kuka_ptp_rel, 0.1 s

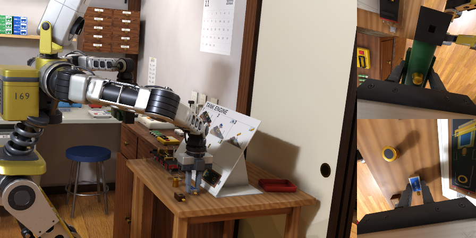R joints 86 53 -109 92 -94 68 -45, 459 -294 20, 0 0 -100, 100 -10 0, 23. L joints 94 53 -88 116 -86 93 -33, 391 202 182, 0 0 -100, -100 10 0, 56. Torso joints 357. Base. Camera -321 -1549 537, 48 86 -19, 88 -48 7

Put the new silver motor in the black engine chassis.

R: PTP_REL {A1 0.46, A2 0.06, A3 0.19, A4 0.45, A5 0.15, A6 0.57, A7 0.29}
R: GRIP(0.2)
L: GRIP(45.2)
